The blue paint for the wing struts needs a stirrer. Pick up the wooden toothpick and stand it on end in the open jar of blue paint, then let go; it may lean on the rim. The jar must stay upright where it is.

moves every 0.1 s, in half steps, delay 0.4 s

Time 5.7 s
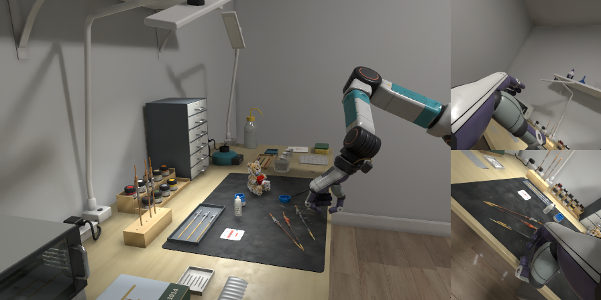C515 R566605466507599493402508515003t518532604i518563605m507537587r491531578l482532570e613523538 L615522400417511554553541574093t515510622i521397619m504395623r487394619l472399598e683607372

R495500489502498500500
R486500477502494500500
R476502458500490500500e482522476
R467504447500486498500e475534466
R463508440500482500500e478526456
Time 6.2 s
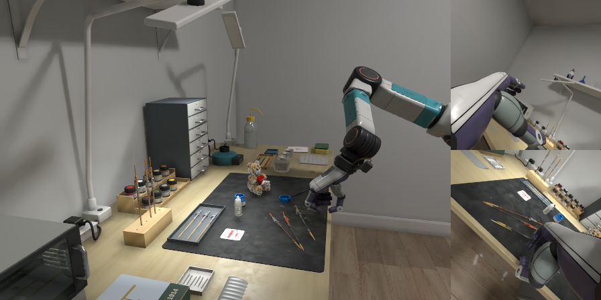C515 R566605466507599493402508515003t518532604i518563605m507537587r491531578l482532570e614523538 L615522400417511554553541574093t515510622i521397619m504395623r487394619l472399598e683607372

R465508440500482500500e480532462
R474508457500486500500e485528472
R484508476500490500500e492516483
R495502489
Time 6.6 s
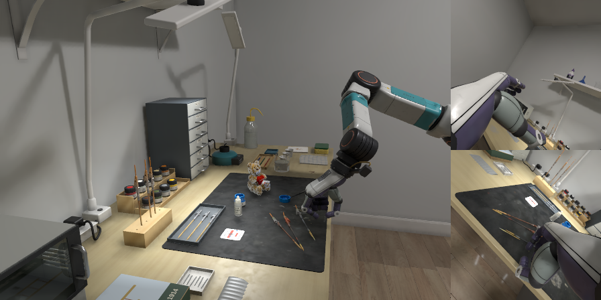C515 R560606458509599495401509508003t518532604i518563605m507537587r491531578l482532570e610526531 L615522400417511554553541574093t515510622i521397619m504395623r487394619l472399598e683607372

hold
hold
hold
hold
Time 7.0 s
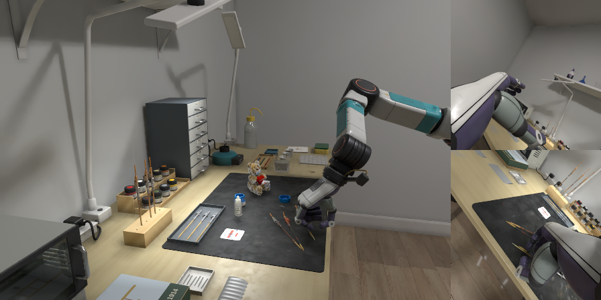C515 R555608448510599496401510497003t518532604i518563605m507537587r491531578l482532570e606532524 L615522400417511554553541574093t515510622i521397619m504395623r487394619l472399598e683607372

R495502489498500502500
R492506479
R490516477
R490526481
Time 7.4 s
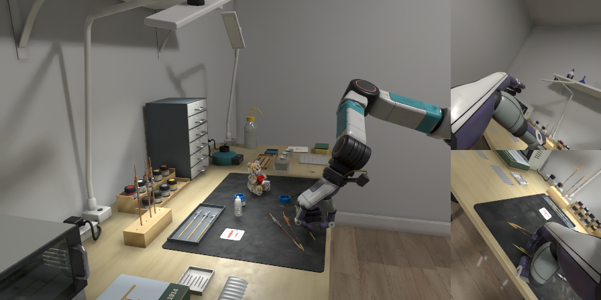C515 R555608448509599496400509497003t518532604i518563605m507537587r491531578l482532570e606532524 L615522400417511554553541574093t515510622i521397619m504395623r487394619l472399598e683607372

R495526487
R501522494498498500500
R502524496i499504503
R502524496
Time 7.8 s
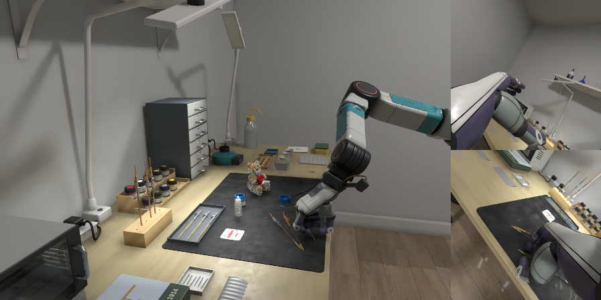C515 R552611444509600495400508497002t518532604i519562604m507537587r491531578l482532570e605534519 L615522400417511554553541574093t515510622i521397619m504395623r487394619l472399598e683607372

R502526496502500498500i499505504
Ri498506505
R504524498i498507505
Ri498508506
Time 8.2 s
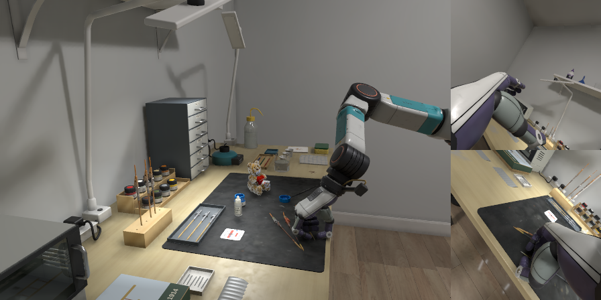C515 R552612443508600494400507496001t517532603i519560602m507537587r491531578l482532570e605535518 L615522400417511554553542574093t515510622i521397619m504395623r487394619l472399598e683607372

Rt501500502i498509507
hold
R502524498t501501501i499504505
R502520496t501504500i500498502
R502516496t500505501
R502514496t500505500i500497501
Ri500497501
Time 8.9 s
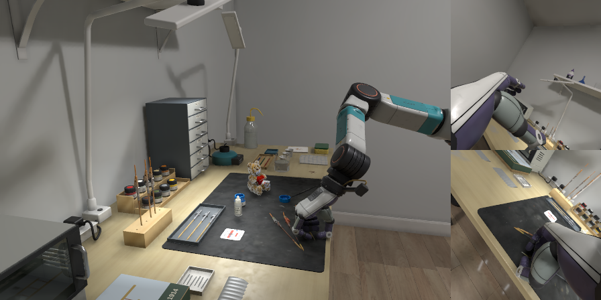C515 R552612443507600494400507496001t517533604i519560602m507537587r491531578l482532570e605535518 L615522400417511554553542574093t515510622i521397619m504395623r487394619l472399598e683607372

Ri500497501
Rt501504501i500497501
Ri500497500
Rt501504501
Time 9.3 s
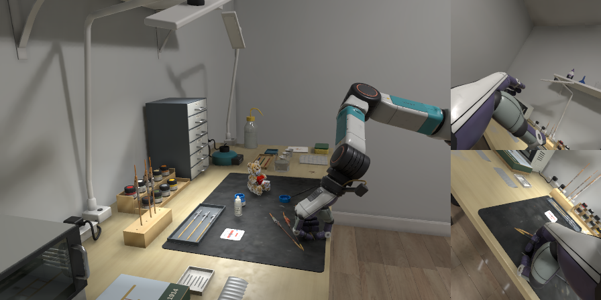C515 R551612442508600494400507496000t516536603i519557602m507537587r491531578l482532570e605535518 L615522400417511554553542574093t515510622i521397619m504395623r487394619l472399598e683607372

hold
hold
Rt501503502
hold
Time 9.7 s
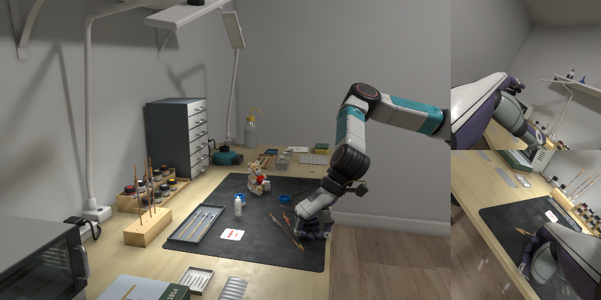C515 R552612442508600494400508496000t516538603i520554602m507537587r491531578l482532570e605535518 L615522400417511554553542574093t515510622i521397619m504395623r487394619l472399598e683607372

hold
Rt501503501
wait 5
Rt502500501i500499500m500499499
Rt502502500i501497499m500498496r500499497l501500498
Rr500499496l502499496
Rt501503500m500498496r500499496
Rt501503500i500498499m500498496r500499496l502499496
Ri500498499m500498496r500499496l501499496
Rt502503501m500499496r500499496l501499496
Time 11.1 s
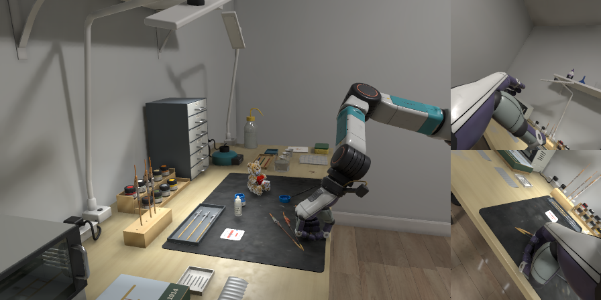C515 R552612442508600494400508496000t517540602i520552601m507535585r491531577l482532569e605535518 L615522400417511554553541574093t515510622i521397619m504395623r487394619l472399598e683607372

R500510502m500499496r500499496l501500497
Rm500499496r500499496
Rm500499496r500499496l501501498
hold
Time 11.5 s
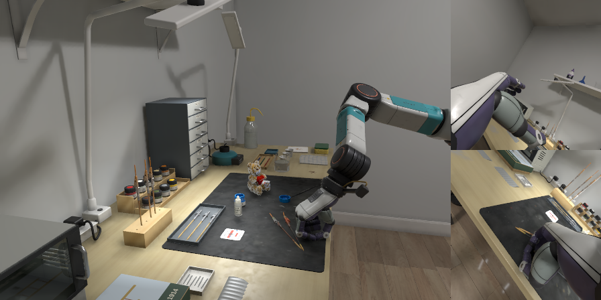C515 R552613442508600494400508496000t516541601i520551601m507533580r492529573l483530564e605535517 L615522400417511554553541574093t515510622i521397619m504395623r487394619l472399598e683607372

Rm500501499r500500498l500501500
R500508502m500501501r500501499l500500502
R500506502m500501502l500500503
Rm500501502r500501500
Rm500501502l500500503
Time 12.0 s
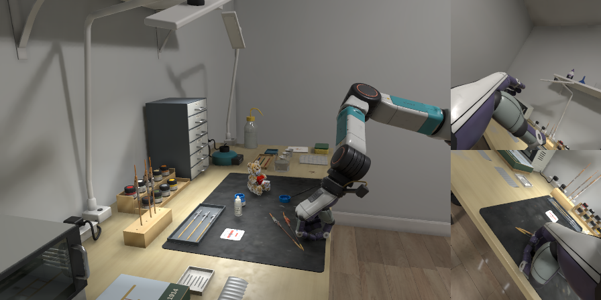C515 R552613442508600494400508496000t517541601i520551601m507532575r492528569l484531560e605535517 L615522400417511554553542574093t515510622i521397619m504395623r487394619l472399598e683607372

hold
hold
hold
R500504502
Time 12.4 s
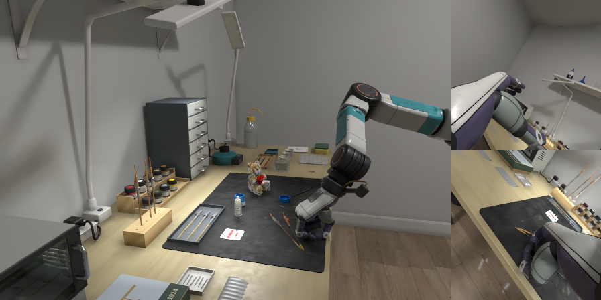C515 R552612442508600494400508496000t517541601i520551601m507533576r492529569l483531561e605535517 L615522400417511554553541574093t515510622i521397619m504395623r487394619l472399598e683607372

R500500502
R500498502
R502496502
R504492504t500503499i500497498m500500501r499500500l501501501
R507490509
R512488521
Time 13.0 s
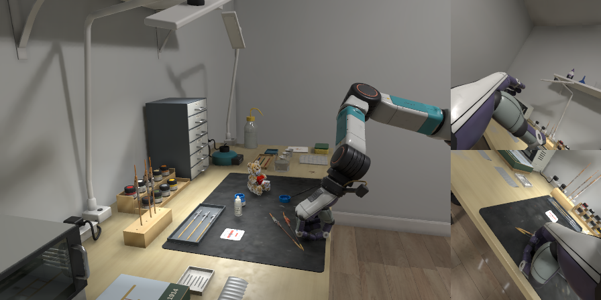C515 R552612442508600494400508496000t517541602i520551602m507534577r492529570l483530563e605535518 L615522400417511554553541574093t515510622i521397619m504395623r487394619l472399598e683607372

R517488536r500500499
R520494542
R520502542
R515508536
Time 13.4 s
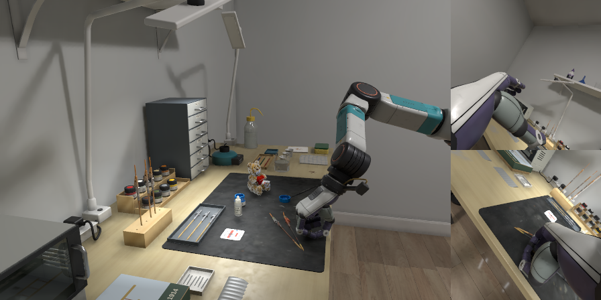C515 R553611443508599495400508496000t517542602i520551602m507534578r492530571l483531563e605534519 L615522400417511554553541574093t515510622i521397619m504395623r487394619l472399598e683607372

R510510523
R505508511
R504506504
R506502501
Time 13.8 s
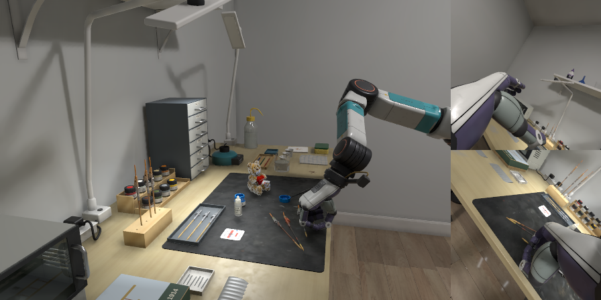C515 R556610452508600495400508496000t517542602i520551602m507534578r492530571l483531563e607532528 L615522400417511554553541574093t515510622i521397619m504395623r487394619l472399598e683607372

R502500502 L500498502
L496500502
L498500502
R500500502
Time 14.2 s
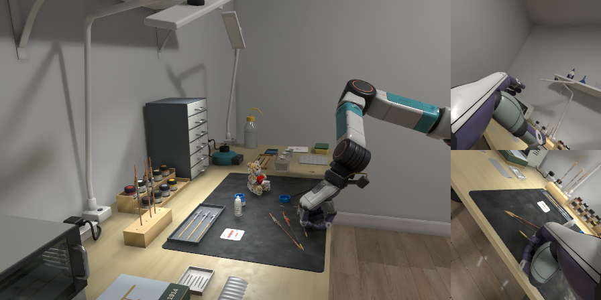C515 R558612454508600495400508496000t517542602i520551602m507534578r492530571l483531563e607533531 L615522400416511554553541574093t515510622i521397619m504395623r487394619l472399598e683607372

hold
hold
hold
R506498501500508500500 L502500498
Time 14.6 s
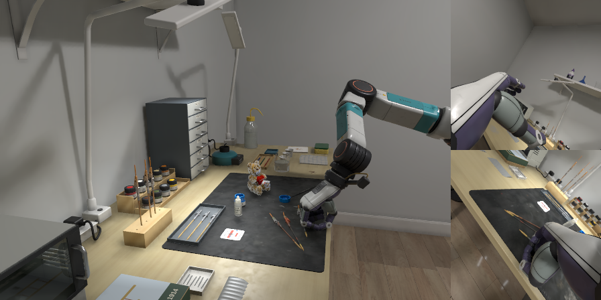C515 R558612455508599495400508496000t517542602i520551602m507534578r492530571l483531563e607533531 L615522400417511554553541574093t515510622i521397619m504395623r487394619l472399598e683607372

R508498505500518500500
R509500509500522500500
R507500511500522500500 L500498500
R505500509500514500500e498504498
